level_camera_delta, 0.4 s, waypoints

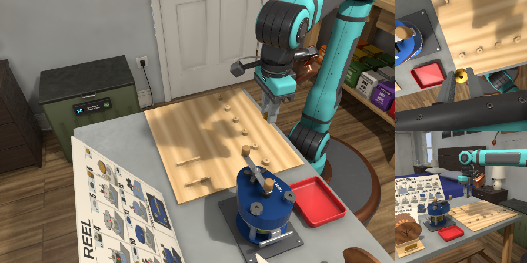R 154 469 582, 0 100 1, -28 0 96, 23. Camera 1510, -3 66 75, 100 4 0

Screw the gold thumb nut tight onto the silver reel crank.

R461488381500458499490
